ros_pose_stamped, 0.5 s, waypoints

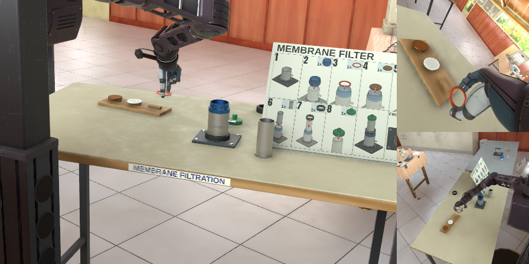R 571 -72 880, 0 0 -100, 96 28 0, 43, tips 13 9 104, 20 66 105, 5 65 105, -9 34 54, -18 32 49. Base. Camera -1000 -818 1342, 88 35 -32, 39 -92 5
pose: {position: {x: 0.5707, y: -0.0723, z: 0.8799}, orientation: {x: 0.598, y: 0.801, z: 0.001, w: 0.002}}
gripper: {position: 0.0434}
thumb: {thumb_x: 0.0127, thumb_y: 0.0091, thumb_z: 0.1042}
index: {index_x: 0.0200, index_y: 0.0657, index_z: 0.1048}
middle: {middle_x: 0.0053, middle_y: 0.0647, middle_z: 0.1055}
ring: {ring_x: -0.0086, ring_y: 0.0340, ring_z: 0.0544}
little: {little_x: -0.0181, little_y: 0.0325, little_z: 0.0491}
base: {forward: 0.0000, left: 0.0000, turn_left: 0.000}

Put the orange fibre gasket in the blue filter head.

pose: {position: {x: 0.4782, y: -0.2436, z: 0.9340}, orientation: {x: 0.598, y: 0.802, z: -0.001, w: 0.000}}
gripper: {position: 0.0406}
thumb: {thumb_x: 0.0126, thumb_y: 0.0112, thumb_z: 0.1042}
index: {index_x: 0.0200, index_y: 0.0655, index_z: 0.1049}
middle: {middle_x: 0.0053, middle_y: 0.0637, middle_z: 0.1045}
ring: {ring_x: -0.0086, ring_y: 0.0341, ring_z: 0.0543}
little: {little_x: -0.0179, little_y: 0.0325, little_z: 0.0489}
base: {forward: 0.0000, left: -0.0001, turn_left: 0.000}
